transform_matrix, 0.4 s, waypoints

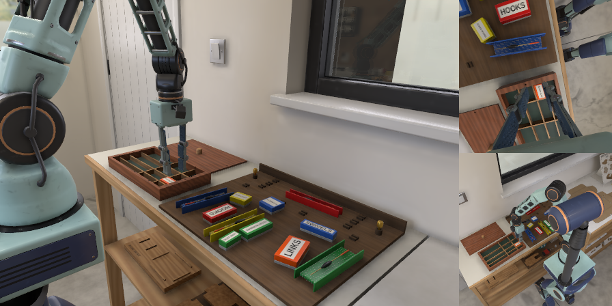R 400 169 87, 1 0 -100, -100 -1 -1, 36. Base. Camera -46 -588 433, 61 72 -34, 76 -65 1
matrix: 0.006 -1.000 0.008 0.400 -1.000 -0.006 -0.005 0.169 0.005 -0.008 -1.000 0.087; gripper: 0.036
base: 0.000 0.000 0.000

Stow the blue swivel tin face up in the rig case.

matrix: -0.232 -0.973 0.002 0.427 -0.973 0.232 -0.010 0.091 0.009 -0.004 -1.000 0.092; gripper: 0.049
base: 0.000 -0.001 0.000
